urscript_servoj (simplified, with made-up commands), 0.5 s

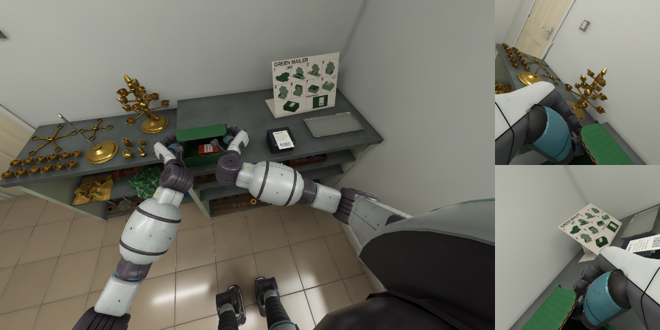R joints 41 28 -59 113 -35 -86 152, 695 -62 146, 86 31 -39, 36 -93 4, 0, tips 23 48 153, 31 70 155, 6 66 154. L joints 21 23 -28 116 -33 -60 130, 706 159 145, 83 -39 -39, -44 -89 -4, 0, tips 23 -47 153, 30 -68 155, 6 -65 153. Torso joints 530. Base. Camera 144 -17 694, 54 -13 -83, -24 -97 0
right: servoj([0.7210, 0.4951, -1.0348, 1.9765, -0.6077, -1.5072, 2.6460])
right: rq_move(255)
right: set_thumb([0.023, 0.048, 0.153])
right: set_index([0.031, 0.070, 0.155])
right: set_middle([0.006, 0.066, 0.154])
left: servoj([0.3602, 0.4101, -0.4818, 2.0279, -0.5701, -1.0462, 2.2704])
left: rq_move(255)
left: set_thumb([0.023, -0.047, 0.153])
left: set_index([0.030, -0.068, 0.155])
left: set_middle([0.006, -0.065, 0.153])
set_torso([0.530])
set_base([0.000, 0.000, 0.0000])

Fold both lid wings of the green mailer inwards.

right: servoj([0.6690, 0.5047, -1.0957, 1.8973, -0.8578, -1.4137, 2.8367])
right: set_thumb([0.024, 0.060, 0.149])
right: set_index([0.030, 0.058, 0.151])
right: set_middle([0.006, 0.061, 0.152])
left: servoj([0.2621, 0.3681, -0.4550, 1.9466, -0.8798, -0.8199, 2.5186])
left: set_thumb([0.024, -0.059, 0.149])
left: set_index([0.030, -0.057, 0.151])
left: set_middle([0.006, -0.064, 0.154])
set_base([0.000, 0.000, 0.0001])
